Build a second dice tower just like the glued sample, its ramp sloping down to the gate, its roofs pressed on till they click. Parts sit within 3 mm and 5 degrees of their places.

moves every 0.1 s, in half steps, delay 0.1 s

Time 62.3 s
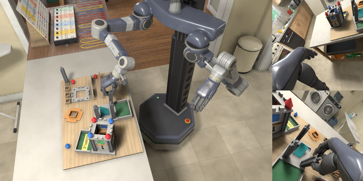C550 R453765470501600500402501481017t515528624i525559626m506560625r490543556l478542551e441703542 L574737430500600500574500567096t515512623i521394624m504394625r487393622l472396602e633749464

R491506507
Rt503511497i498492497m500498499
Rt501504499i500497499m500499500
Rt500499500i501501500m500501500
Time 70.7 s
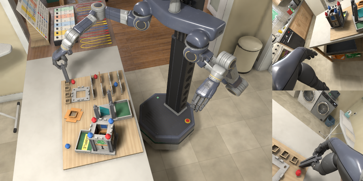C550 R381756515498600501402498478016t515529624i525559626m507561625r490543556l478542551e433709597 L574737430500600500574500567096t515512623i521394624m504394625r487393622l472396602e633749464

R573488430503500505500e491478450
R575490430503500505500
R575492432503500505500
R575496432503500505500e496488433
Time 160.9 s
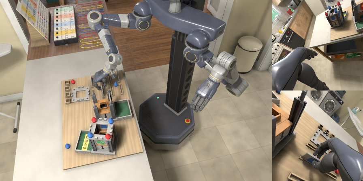C550 R436788500500600500402500478009t515534624i523559625m506559626r490540566l478539560e431710573 L574737430500600500574500567096t515512623i521394624m504394625r487393622l472396602e633750463

Ri500496500m500495500
Rt500498500i500495500m500500499
Rt500502499i500499500m500498499
Rt500507498i500499499m500496499r500500499l501500499
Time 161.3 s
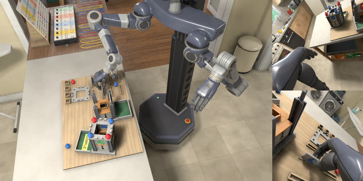C550 R436788500500600500402500478004t515535625i524554626m506555625r490540566l478539560e431710573 L574737430500600500574500567096t515512623i521394624m504394625r487393622l472396602e633750463

Rt501512496i499498498m500494498r500500497l501500497
Rt501511497i499497499
Rt501509497r500500497l501500497
Ri499496499r500500497l501501497
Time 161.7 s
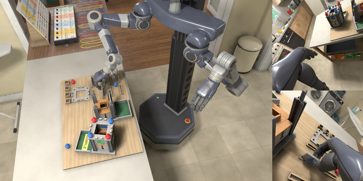C550 R436788500500600500402500478002t516537624i524555625m507554626r490540563l479539557e431710573 L574737430500600500574500567096t515512623i521394624m504394625r487393622l472396602e633750463

hold
Rr500500497l500500498
Rl500500498
R500488502r499500497l500500498
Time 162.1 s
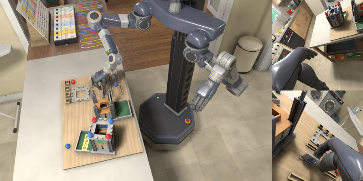C550 R436788500500600500402500478002t516537624i523555625m507554626r491540560l479539554e431710573 L574737430500600500574500567096t515512623i521394624m504394625r487393622l472396602e633750463

R500470502
R500444500e503464509
R501420496500500498500r500501499l500501499e504454511
R498404488501500496500e510452503
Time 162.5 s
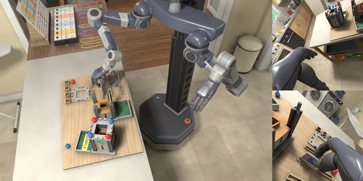C550 R436777500501600500402501478002t516537624i523555625m507554626r490540558l479540552e431703575 L574737430500600500574500567096t515512623i521394624m504394625r487393622l472396602e633750464

R495400477503500494500e511452496
R493404463503500490500r500501499l500501499e511460481
R490412448504500488500e509472465
R486424433504500484500e510482445
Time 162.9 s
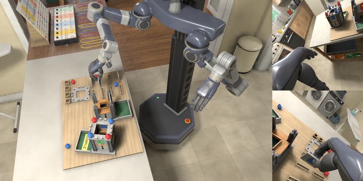C550 R434754489509600503403509479002t516537624i523555625m507554626r490541556l478541551e434695571 L574737430500600500574500567096t515512623i521394624m504394625r487393622l472396602e633750464

R484436419505500481500t500509498r500502499e515488427
R483450410507500481500
R482462406507500481500
R481472410505502481500
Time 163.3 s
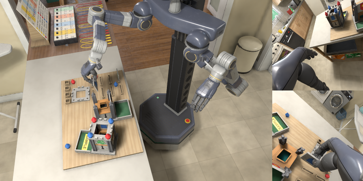C550 R432744472522597508405523479002t516537625i523555625m507554626r490543556l478541551e438694552 L574737430500600500574500567096t515512623i521394624m504394625r487393622l472396602e633750464

R482478418505502482500
R484488433504502484500
R486498447502502488500
R491508468501500494500i500497499m499494497
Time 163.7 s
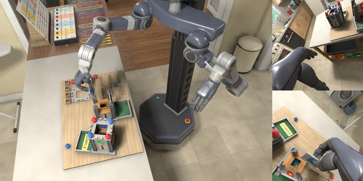C550 R429741456535593511409537481002t516537625i523555625m507554626r490543556l478541551e449697532 L574737430500600500574500567096t515512623i521394624m504394625r487393622l472396602e633750464

R494512487500500498500
R496508499
hold
hold
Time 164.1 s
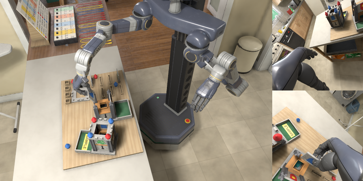C550 R428743454536593511409538481002t516537625i524555626m507554626r490543556l478541551e451698530 L574737430500600500574500567096t515512623i521394624m504394625r487393622l472396602e633750464

hold
R500504502498498500500
R500510502496494499500
R499516504496492499500
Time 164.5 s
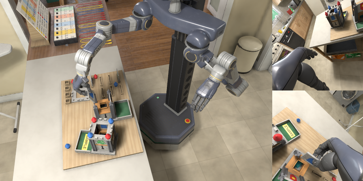C550 R428744453536593511410537479002t516537625i524555626m507554626r490543556l478541551e449699530 L574737430500600500574500567096t515512623i521394624m504394625r487393622l472396602e633750464

R499520504496492499500
R499518504e493504507
R499514504
R500508502498502500500
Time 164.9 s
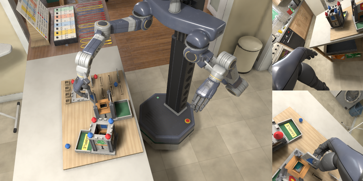C550 R428749453536593511411537475002t516537625i524555626m507554626r490543556l478541551e447700532 L574737430500600500574500567096t515512623i521394624m504394625r487393622l472396602e633750464

R497506504498506500500
R496504501
R496504499
R500504498499496504500
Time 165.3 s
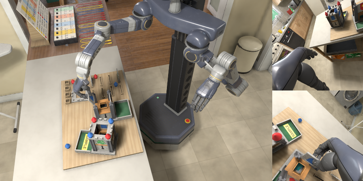C550 R427750453536593509410537477002t516537625i524555626m507554626r490543556l478541551e448701532 L574737430500600500574500567096t515512623i521394624m504394625r487393622l472396602e633750464

R506502501497492508500
R511498506493494517500
R516496513490498525500
R520496513490500529500
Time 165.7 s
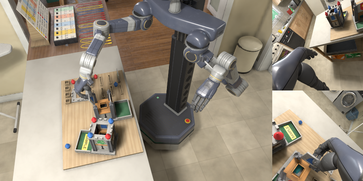C550 R429750454521598505407522472002t516537625i524555626m507554626r490543556l478541551e444700537 L574737430500600500574500567096t515512623i521394624m504394625r487393622l472396602e633750464

R521498511490502529500
R521500509492500529500e498480514
R519500509492500525500e501480508
R511498506496500516500
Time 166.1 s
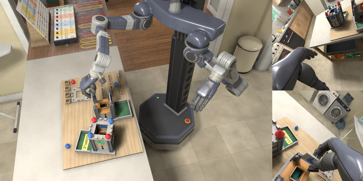C550 R433750454503600499404502471002t516537625i524555626m507554626r490543556l478541551e443696541 L574737430500600500574500567096t515512623i521394624m504394625r487393622l472396602e633750464

R503500505
hold
hold
R502512502
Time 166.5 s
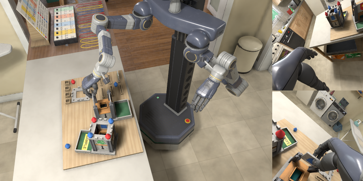C550 R433751455500600499404500472002t516537625i524555626m507554626r490543556l478541551e443696541 L574737430500600500574500567096t515512623i521394624m504394625r487393622l472396602e633750464

R502526502
R499542504
R499552504500502502500
R499546504e499520494
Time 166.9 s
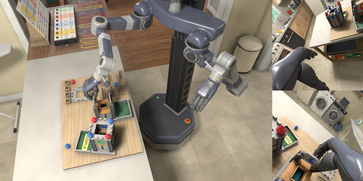C550 R433761455500600499404500472002t516537625i524555626m507554626r490543556l478541551e442700540 L574737430500600500574500567096t515512623i521394624m504394625r487393622l472396602e633750464

R502530502e501510496
R502520502e500508498
R501514504t500506498i499497499m499495497
R499506504t500502499i500499499m500498499
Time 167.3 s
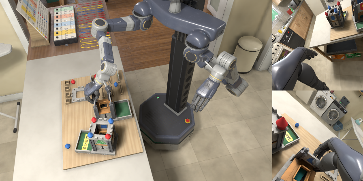C550 R433765455500600499404500472002t516537625i524555625m506554625r490543556l478541551e442702540 L574737430500600500574500567096t515512623i521394624m504394625r487393622l472396602e633750464

Rt500499500i500501500m500501500
Rt500498500i500503500m500503500
Rt500497500i500504500m500504500
Rt500496500i500504500m500504500
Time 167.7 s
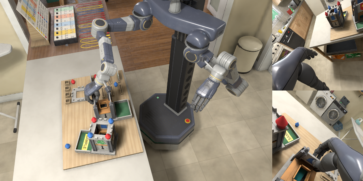C550 R433765455500600499404499472007t515535625i524558625m506556625r490543556l478541551e442702540 L574737430500600500574500567096t515512623i521394624m504394625r487393622l472396602e633750464

Rt500495500i500506500m500507500r500498504l500500503
Rl500499503
Rr500498507l501498505
Rr500500504l500499503
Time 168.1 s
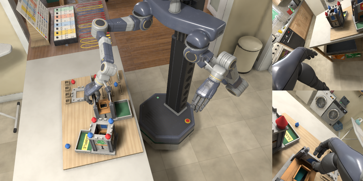C550 R433765455500600499404499472018t515530625i524563625m506563625r490541562l479540555e442702540 L574737430500600500574500567096t515512623i521394624m504394625r487393622l472396602e633750464

Rr500500504
Rl500500502
Rr500500502
Rr500500502
Rr500499501l500500502
Rt500498500i500502500m500502500r500499501
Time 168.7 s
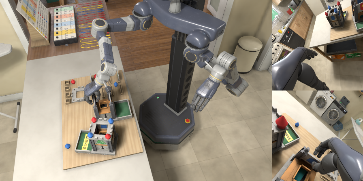C550 R433765455500600499404499472019t515530625i524564625m506563625r490541566l478540558e442702540 L574737430500600500574500567096t515512623i521394624m504394625r487393622l472396602e633750464

R502488502
R501474504l501499501
R499454506
R496442514
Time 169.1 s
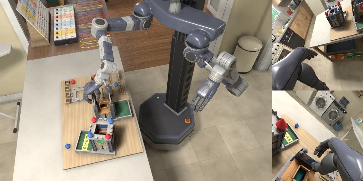C550 R433758455500600499404499472022t515528625i524565625m506565625r490540566l479539560e442700540 L574737430500600500574500567096t515512623i521394624m504394625r487393622l472396602e633750464

R491450533e491470531
R485470556500502500500e483472548
R482494576e476482563
R478516590500502500500e472496577
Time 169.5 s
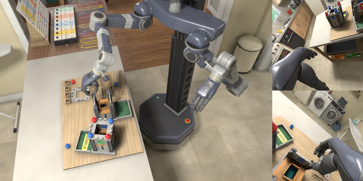C550 R429754468499600499404499473022t515528625i524566625m506565625r490540566l479539560e439694551 L574737430500600500574500567096t515512623i521394624m504394625r487393622l472396602e633750464

R476528593500502498500e474502581
R476534591500504498500e478506580
R478536592e484508579
R478536592502502500500
